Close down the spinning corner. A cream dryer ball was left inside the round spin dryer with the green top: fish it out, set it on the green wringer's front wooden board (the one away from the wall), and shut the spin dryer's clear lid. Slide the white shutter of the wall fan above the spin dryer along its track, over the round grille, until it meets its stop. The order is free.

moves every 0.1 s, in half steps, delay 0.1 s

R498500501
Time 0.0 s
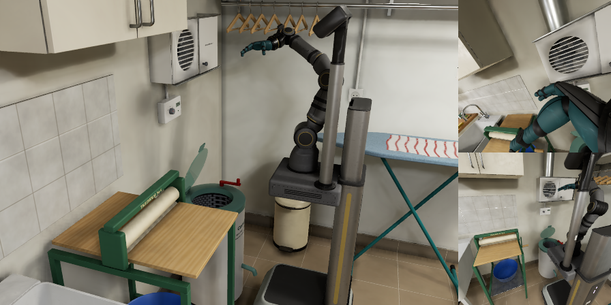C522 R527561702466537414408504538081t513490603i518589604m503590605e609586681

R496500506500504500500t500506501i500494501m500494500
R492502514500508500500t500511501i500489501m500488500
R487504528499518498500t500511501i500488501m500488500
R480506544497528499500t500512500i500489500m500488500
R474508557497538499500t500511500i500490500m500489500
R469510565497544499500t500509500i500495500m500497500
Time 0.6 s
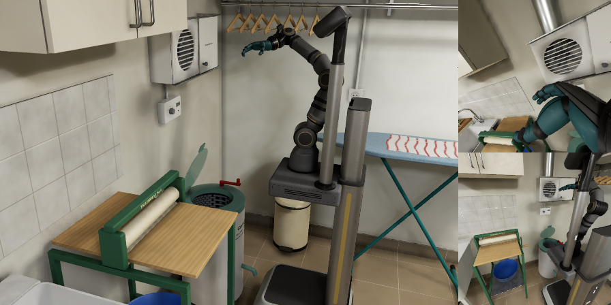C522 R525562706457536417412504547059t513503605i518575606m503575605e609586680

R468512568497548499500t500502500i500499500m500499500
R467512570499550496500t500502500i500499500m500499500
R466510568499550498500t501514498i500491499m500494499
R465510571499550496500t500501500i500498500m500497500
R464510569497550499500t500508499i500495499m500496499
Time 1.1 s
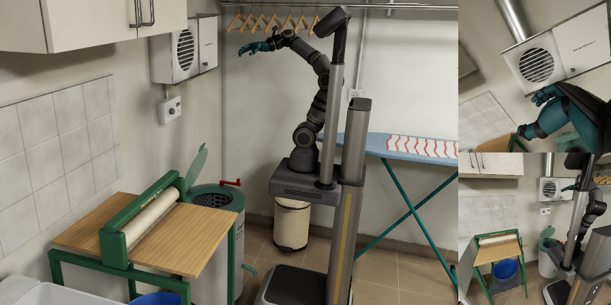C522 R518564720433536435432506573041t513514604i518567605m503569605e608586676

R464510569497550499500t499494500i500503500m500500501
R464512569497550499500t500496500
R464512569497550499500
R463512572497550499500
R460514575497548499500
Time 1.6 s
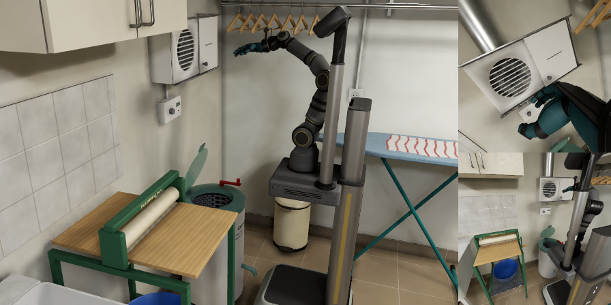C522 R511566735416536460461509591045t513511604i518568605m503569606e603585674

R453520584499546498500
R444526596499546498500
R437532605497544499500
R434536613497544499500
R431538616497544499500
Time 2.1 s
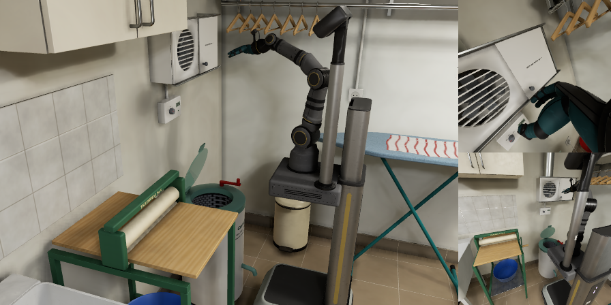C522 R501571753408537488491510599045t513511604i518568605m503569606e592583678

R431540618499544498500
R432538615499542498500
R435538610499540498500
R444532594498534501500
R455524573500526500500
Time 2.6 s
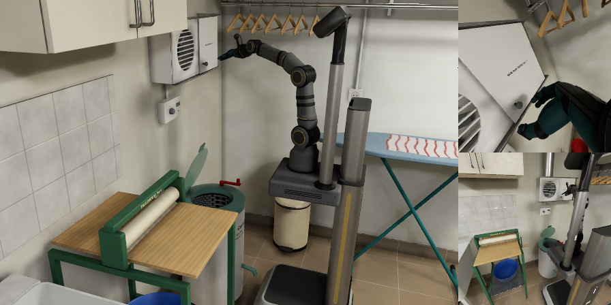C522 R488579777409539514520512597045t513511604i518568605m503569606e576584691

R470514545500518500500
R486508525500510500500
hold
hold
hold
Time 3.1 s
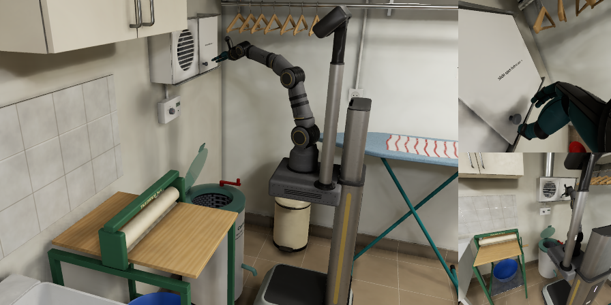C522 R483581785411538523529512595045t513511604i518568605m503569606e570586695

R496500501t500501500i500499500m500499499
R484508504t500502500
R467518510t500510499i500494500m500496499
R448528515t500502500i500498500m500498500
R437534520t500508500i500494500m500497500
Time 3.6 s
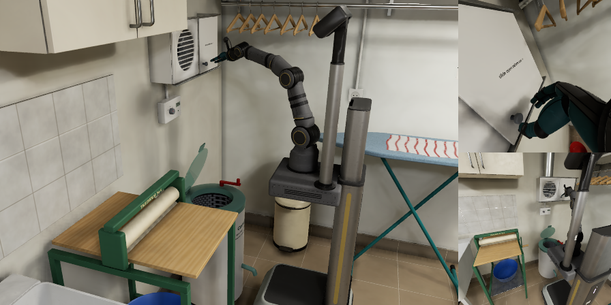C522 R479583786411538523529512595036t513516604i518565605m504566605e568588697

R442530517t500498500i500499500m500499500
R456522513t500498500
R475512507i500502500
hold
Ri500501500
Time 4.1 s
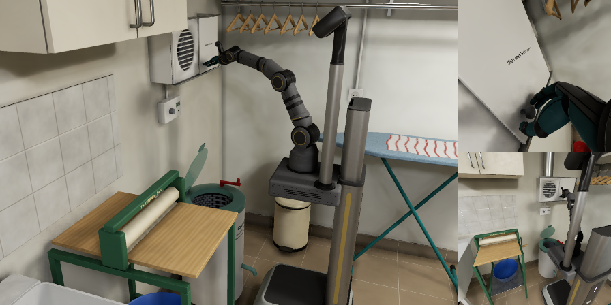C522 R471588788411539523529512595038t513514604i518564605m504565605e561591701

Rt500502500i500497500m500498500
Rt500508500i500491500m500492500
Rt500511500i500488500m500489500
Rt500511500i500489500m500489500
Rt500508500i500495500m500495500
Rt500502500i500497500m500496500
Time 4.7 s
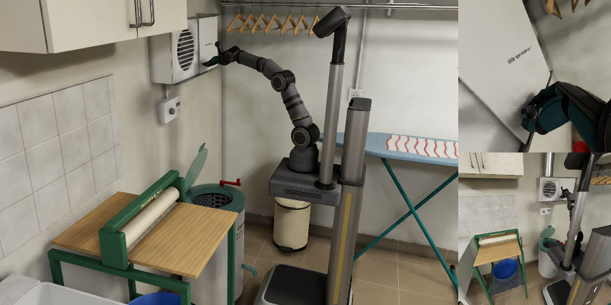C522 R471588788411538523529512595017t513524604i518553605m504554605e561591701

Rt501508497i500493497m500498499
Rt502520492i499485494m500494497
Rt504529486i499479491m500492496
Ri499481492
Rt504527487i500480491m500492497
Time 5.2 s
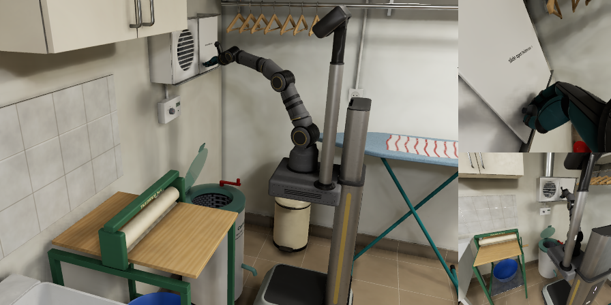C522 R470588788411538523529512595008t513529603i515550604m503549603e561592701

Rt503526488i501480491
hold
Rt502524490i499481492m501496499
Rt502521491i499483493m501498499
R504492494t500517494i498486495m501500501
R497494482t500513495i495489496m500501500
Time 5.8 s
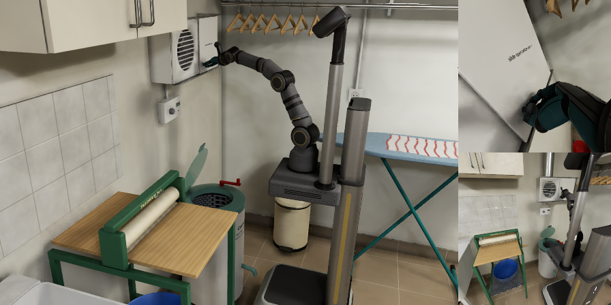C522 R470589788411539523530512595007t514528603i523549605m504547603e561592701

R487494456t499510497i495491497m500502501
R477494423t499505499i496492497m500501500
R467496395t499502499i498492497m500501500
R461496380t500502500i498492498
R461496374i499493498
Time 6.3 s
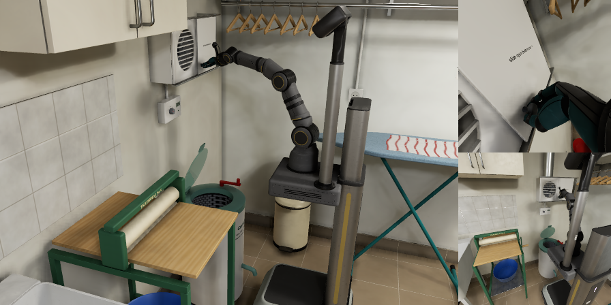C522 R466588777411538523530512595010t513529603i518552606m503551605e562589694

R460496372t501507498i499489496m501497499
R458498373t501511496i499487495m501496498
R460498372t501510496
R460496372t501509497i499489496
R461496374t501510497i499487496
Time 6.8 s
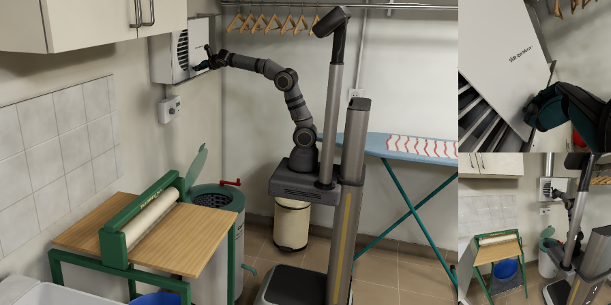C522 R458588756411539523530512595009t513529603i518551605m504550605e563587688

R463496379t502512496i498486495
R467496391t502513495m500496498
R472496408t502512496i498487495
R481496428t502511496i500488495
R486496445t502510497m500497499
